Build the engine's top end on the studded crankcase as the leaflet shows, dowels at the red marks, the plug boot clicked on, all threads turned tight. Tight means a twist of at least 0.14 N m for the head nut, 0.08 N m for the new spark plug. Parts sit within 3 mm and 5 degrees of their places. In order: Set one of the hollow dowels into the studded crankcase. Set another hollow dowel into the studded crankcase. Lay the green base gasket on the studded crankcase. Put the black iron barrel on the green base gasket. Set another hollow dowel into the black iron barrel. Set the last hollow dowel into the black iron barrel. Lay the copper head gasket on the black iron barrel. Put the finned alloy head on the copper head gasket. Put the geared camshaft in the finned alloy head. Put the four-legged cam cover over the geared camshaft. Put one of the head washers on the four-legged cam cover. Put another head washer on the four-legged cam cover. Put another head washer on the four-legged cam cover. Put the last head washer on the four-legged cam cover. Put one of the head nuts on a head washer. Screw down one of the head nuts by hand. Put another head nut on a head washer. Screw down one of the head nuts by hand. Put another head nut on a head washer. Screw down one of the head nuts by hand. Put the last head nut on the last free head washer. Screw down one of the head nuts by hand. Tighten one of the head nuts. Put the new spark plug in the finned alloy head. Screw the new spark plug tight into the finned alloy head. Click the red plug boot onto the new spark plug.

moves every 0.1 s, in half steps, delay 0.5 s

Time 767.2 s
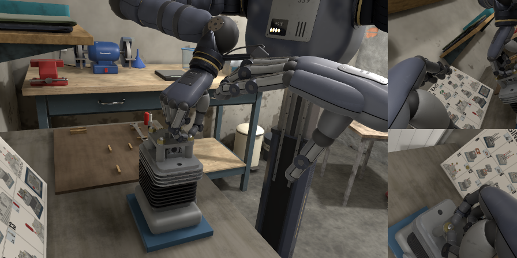C522 R502557386500600500434500425002t518534606i518558608m507545563r490543556l478541551e459495459 L523529334449576540560565453096t515512623i521394624m504393625r487393621l472397603e613524355

R503500499500500500500
Rt502509495i502490494
Rt501503498i501496498
Rt500499500i500501500
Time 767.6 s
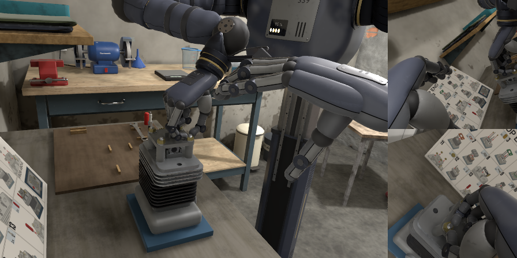C522 R502557386500600500421500438001t517535606i518557608m507545563r490543556l478541551e462496455 L523529334449576540560565453096t515512623i521394624m504393625r487393621l472397603e613525355

Rt500498500i500502500
Rt500496502i499504500
Rt500495502i499504500
Rt500495500i499507500m500499505r500500503l500500503
Rt500497499i499505500m500499506r500499504l500499503
Rm500500507r500498507l501498506
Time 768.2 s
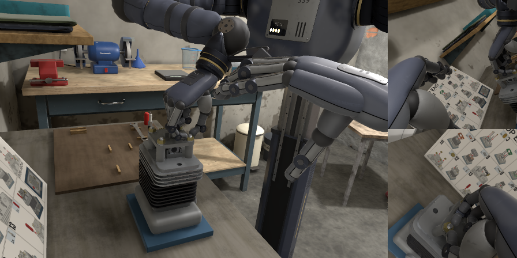C522 R502557386500600500421500439002t517534606i518558608m507545563r490543556l478541551e462496455 L523529334449576540560565453096t515512623i521394624m504393625r487393621l472397603e613525355

Rm500500506r500499504l500499503
R500500500t501500500m500500505r500501503l500500503
Rr500500502l500500502
hold
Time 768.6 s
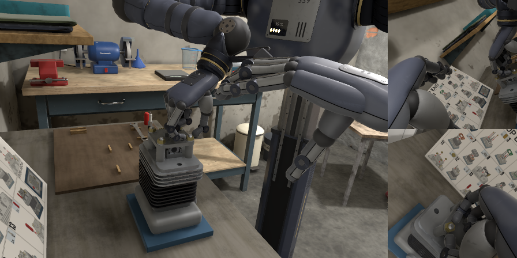C522 R503557386500600500421500438011t517529607i518564608m507544565r490542558l478541552e462496455 L524529334449576540560565453096t515512623i521394624m504393625r487393621l472397603e613525355

Rr500500502
Rr500500502l500500501
R500500500500494500500t500501500i500499500r500499502l501499501
R501500498500460500500
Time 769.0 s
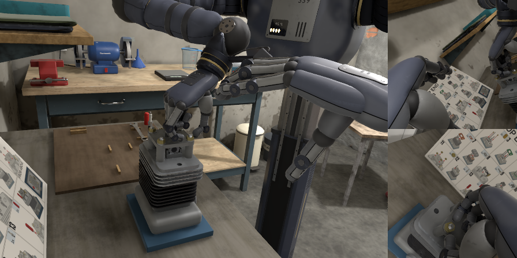C522 R502557386500600500421500438012t517528607i517566608m507544572r490541563l478540557e462496455 L524529334449576540560565453096t515512623i521394624m504393625r487393621l472397603e613525355

R501500498500422500500
R501500498500404500500e461474563
R499498497500408500500t500504500i501496500
R499498497498442499500i501495500
Rt500504500i501495500
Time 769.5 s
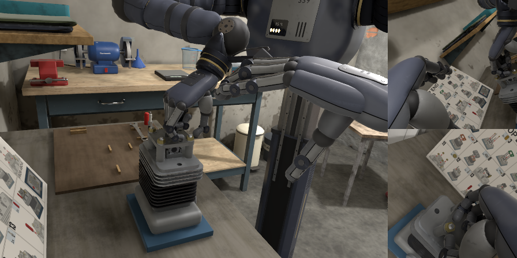C522 R503557386500600500425500434011t518528607i517566608m507544574r490541566l479539559e462496455 L524529333449576540560565453096t515512623i521394624m504393625r487393621l472397603e613525355

R503500499501496498500i500495500
Rt500502500i500496500
Rt500502500i500500499
Rt500502498i501496498r500500499
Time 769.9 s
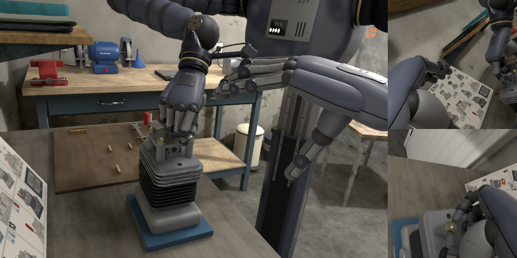C522 R502557385499600501479500402008t518530607i518563608m507544574r490540566l479539559e455491467 L523529334449576540560565453096t515512623i521394624m504393625r487393621l472397603e613525355

Rt501510494i502489493m500500498r500500497l500501498
R500500500t502516490i504482489m500500497l500500497
Rt502517490i504481488m500500497r500500497
Rt502519489i504480487m500500497r500500497l501500497
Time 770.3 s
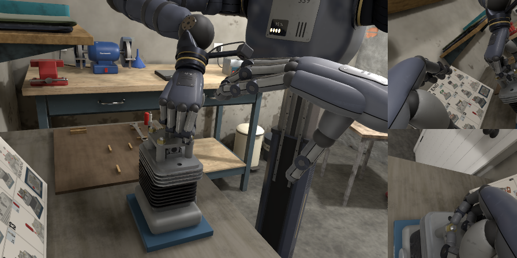C522 R503557385500600500483500401003t518533607i518559609m507544574r490540566l479539559e454490469 L524529333449576540560565453096t515512623i521394624m504393625r487393621l472397603e613525355

R499500502500508500500m500500497r500500497
R499500502500516500500t502518489i504481487m500500497r500500497l501501498
R499502504500528500500t502516490i503482488m500500497r500500497l500500498
R496502505499540502500t502515491i503483489m500500497l500500498e511508478
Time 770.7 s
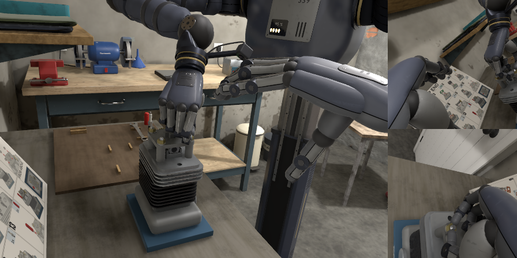C522 R503557385500600500483501401002t518535606i518558608m507544571r490540564l479539557e454490469 L524529333449576540560565453096t515512623i521394624m504393625r487393621l472397603e613525355

R496502505500544500500i503484490m500500497r499501497l500501498
R496502505500542500500t503514492m500500497
R496502505502534501500m500501498l500501499
R496502505502524501500t503513492i503485490m500501498r500501499l500501499
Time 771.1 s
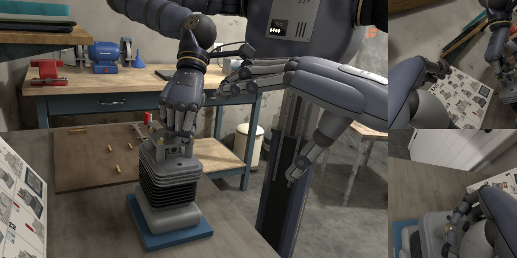C522 R503557385500600500475500403001t517535606i519558608m507544568r491540560l479540554e454491468 L524529333449576540560565453096t515512623i521394624m504393625r487393621l472397603e613525355

R499502504500512500500t503513493i503485491
Rr500501499l500501499
Rr500501499
Rr500502499
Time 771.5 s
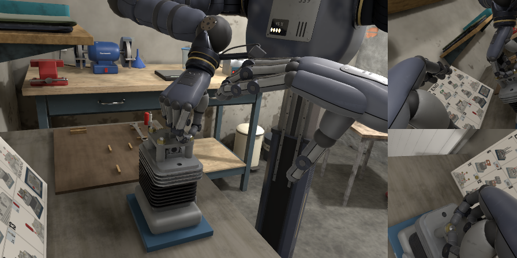C522 R503557385500600500447500415002t516534606i518558609m507544564r490541557l479541552e457493463 L524529333449576540560565453096t515512623i521394624m504393625r487393621l472397603e613524355

Rt502510495i502489494r500501500
Rt501503498i501496498r500499500
Rt500499500i500501500
Rt499497500i498502500
Rt500496502i499503500
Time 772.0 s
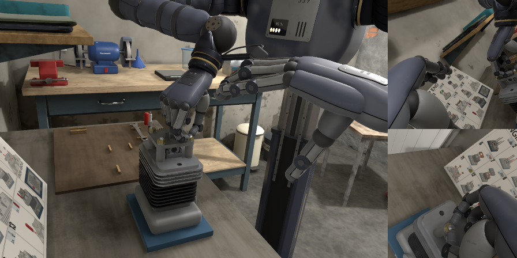C522 R502557385500600500441500419002t517534606i519558608m507545562r490542556l478542551e458494461 L523529333449576540560565453096t515512623i521394624m504393625r487393621l472397603e613524355

Rt500495501i499504500
Rt500497500i499507500m500499505r500498503l501498503
Ri498507499m500498507r500499506l501498505
Rm500499509r500499505l500499504
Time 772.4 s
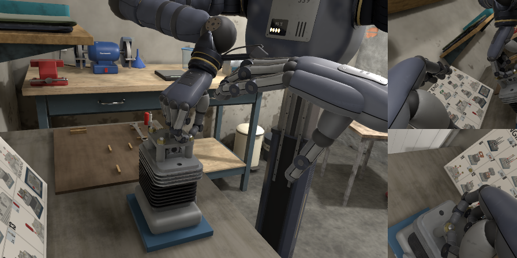C522 R502557386500600500441500420003t517534606i520559609m507545562r490542556l478542551e458494461 L523529333449576540560565453096t515512623i521394624m504393625r487393621l472397603e613524355

Ri499501499l500499506
Ri500498500m499500504r500501504l500499504
Rm499500502
Rm500500502l500500501
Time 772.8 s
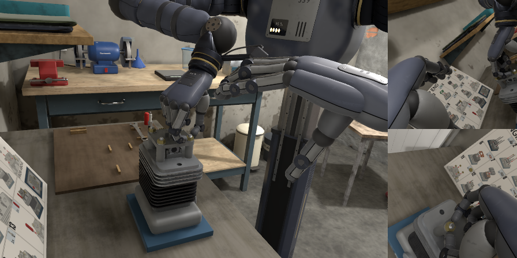C522 R502557386500600500441500419011t517529607i518565608m507544565r490540558l479541552e458495461 L524529334449576540560565453096t515512623i521394624m504393625r487393621l472397603e613524355

Rr500500502
hold
R500498500500498500500r500499501
R501498498500480500500t500502499i500497499m500500499r500500499e493486510
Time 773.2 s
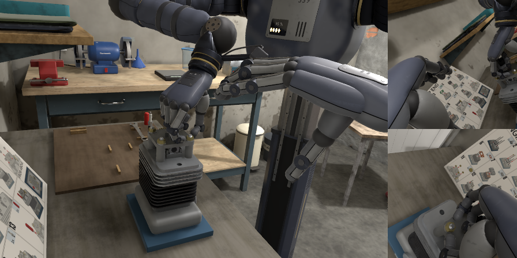C522 R502557386500600500441500419012t517528607i517567608m506543573r490540563l478539559e458495461 L524529334449576540560565453096t515512623i521394624m504393625r487393621l472397603e613524355

R501500498500460500500t501500500i500499500m499500500r499500500
R503500499500452500500
R503498499500454500500t500503500i500497500m500500501r500500501
R501498498500470500500t500504500i501495500
hold
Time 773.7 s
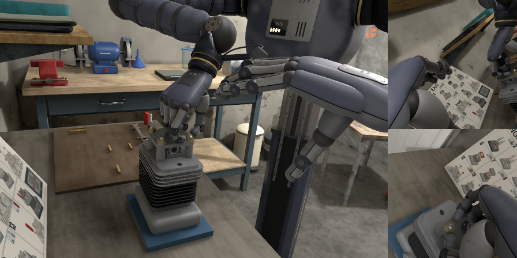C522 R502557386500600500441500419011t517529607i517566608m507543574r490541566l478539559e458494461 L524529334449576540560565453096t515512623i521394624m504393625r487393621l472397603e613524355

Rt500503500i501495500
Ri500495500
Rt500499500i499500500
Rt501505496i501494496m500500498r500500498l501500499
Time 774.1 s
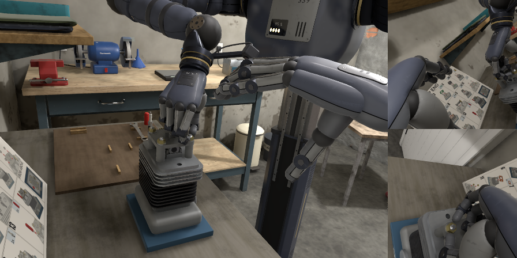C522 R503557385499600501473500404008t518530606i518564608m506543574r490540566l478539559e455492466 L523529334449576540560565453096t515512623i521394624m504393625r487393621l472397603e613524355

Rt502513492i503488491m500500497r500500497l501500497
Rt502518489i504483488m500500497
R501500503498508499500t502517490i503483489m500500497r500500497l501500497
R501500503500516500500t501519490i502481489m500500497r500500497
R497500503500528500500m500500497l501501498
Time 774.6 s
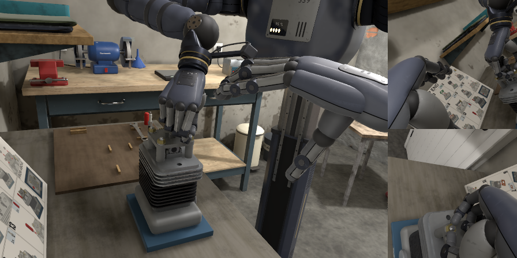C522 R503557385500600500475500403003t518533607i518559608m506543574r490541566l478539559e455491467 L524529334449576540560565453096t515512623i521394624m504393625r487393621l472397603e613524355

R496502505500540500500i504481488m500500497r500500497l500500498e512502476
R496502505500544500500t503518489i503482488m500500497l500500498
R496504505502544501500t504516491i503483489m500500497r500500497l500500498
R496504505502534501500t504515492i503485490m500500497l500501498
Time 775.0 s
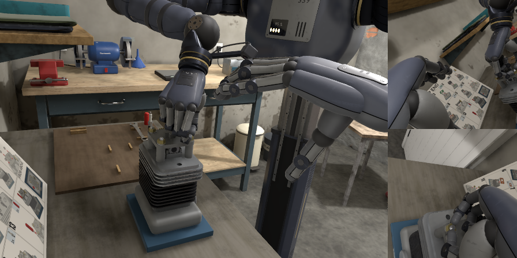C522 R503557385500600500471500404001t518535605i519558607m506543570r490540562l479539556e455492467 L524529333449576540560565453096t515512623i521394624m504393625r487393621l472397603e613524355

R498504506502524501500t504514492r500501498
R499504504t504513492i503486491m500501498l500501499
R499504502500504500500l500501499
Ri503487492m500501499r499501499
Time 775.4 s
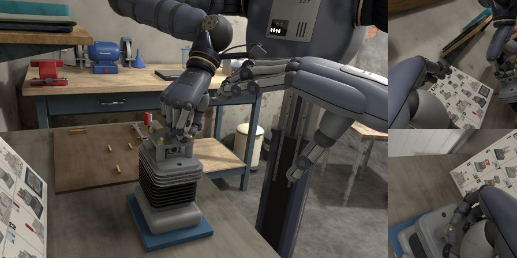C522 R503556385500600500446500416001t516534606i519558608m506543567r490540559l479539553e457493462 L524529333449576540560565453096t515512623i521394624m504393625r487393621l472397603e613525355

Rm500501499l500501500
Rt502510495i502490494
Rt501504498i501496498r501500500
Rt500499500i500501500m500499501l500499500
